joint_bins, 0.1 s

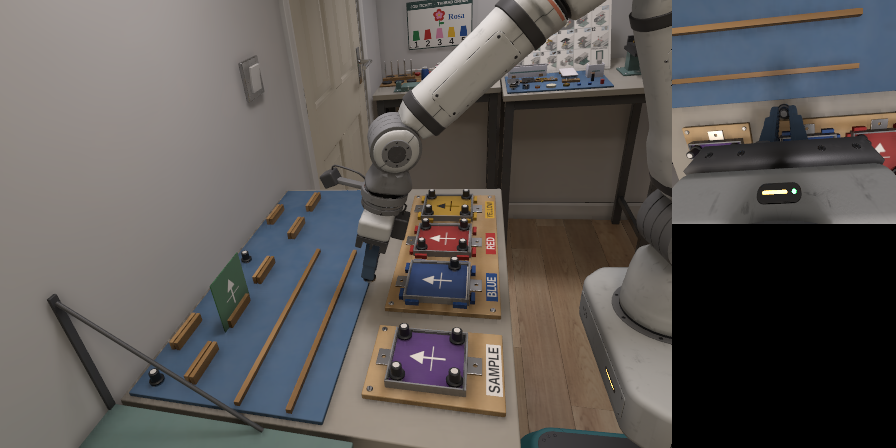R joints -9 12 118 -5 36 15, 538 60 67, 25 -1 -97, -5 -100 0, 13. Torso joints 415. Base. Camera 403 676 506, 25 -84 -48, -97 -21 -13

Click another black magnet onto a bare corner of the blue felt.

125 117 142 126 125 133 1 128 128 128 128
